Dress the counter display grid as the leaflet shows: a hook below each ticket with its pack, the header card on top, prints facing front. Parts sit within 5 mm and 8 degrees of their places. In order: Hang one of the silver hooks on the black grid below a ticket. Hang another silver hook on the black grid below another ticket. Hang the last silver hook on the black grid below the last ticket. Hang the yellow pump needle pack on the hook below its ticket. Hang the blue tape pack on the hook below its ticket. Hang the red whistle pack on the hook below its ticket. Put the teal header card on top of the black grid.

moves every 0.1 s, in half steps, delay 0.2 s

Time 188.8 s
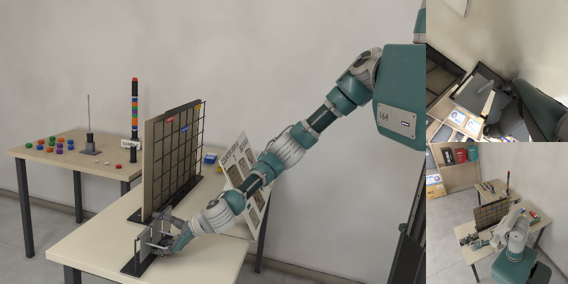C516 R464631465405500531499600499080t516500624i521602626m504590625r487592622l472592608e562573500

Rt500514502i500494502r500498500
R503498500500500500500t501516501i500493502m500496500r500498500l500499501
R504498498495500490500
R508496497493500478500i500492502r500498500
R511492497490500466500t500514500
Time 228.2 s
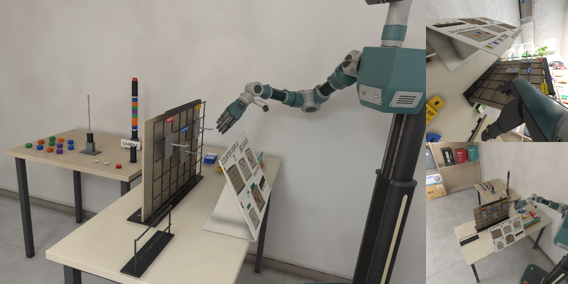C516 R517591624450583525465507407094t515492624i521602626m504601625r488602621l472601604e625558658

R499546543490556491500
R498550541493556493500
R495550538497558494500e498542452
R496552534498560496500
R496550531500560497500
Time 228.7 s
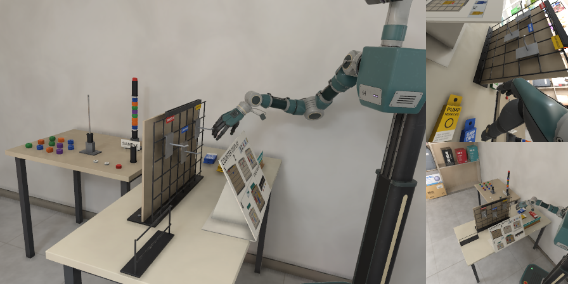C516 R518605637475590536423504436094t515492624i521602626m504601625r488602621l472601604e627567650

R497552530503558500500
R498552526504558501500
R499550518506558503500
R503550511509558505500
R508544500510554507500
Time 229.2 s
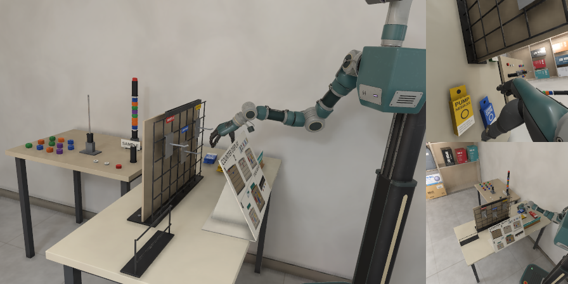C516 R518620645499590544401506486094t515492624i521602626m504601625r488602621l472601604e623577633

R512538490510548507500
R513524482509536505500
R512514481506522505500
R508504488503510503500
hold
